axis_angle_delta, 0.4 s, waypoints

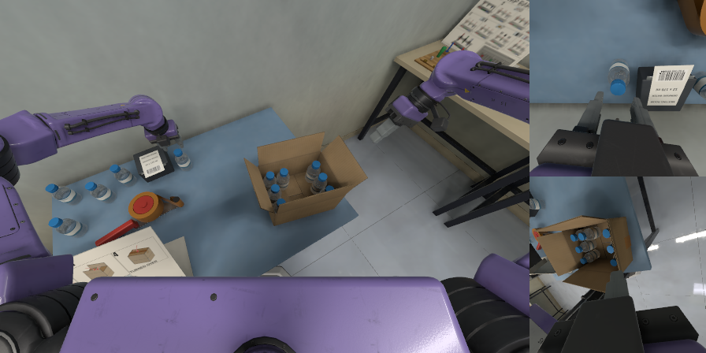R 519 -336 293, -13 46 -88, 24 -85 -48, 0. L 601 350 153, 19 6 -98, -28 96 0, 49. Base. Head 0 60. Camera 116 -1 757, 50 0 -87, 0 -100 0

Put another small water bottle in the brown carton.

right position: 0.0 0.0 0.0
left position: 0.1 -0.2 -4.4; rotation: -0.01 0.21 -0.98 0.5
base: 0.0 0.0 0.0
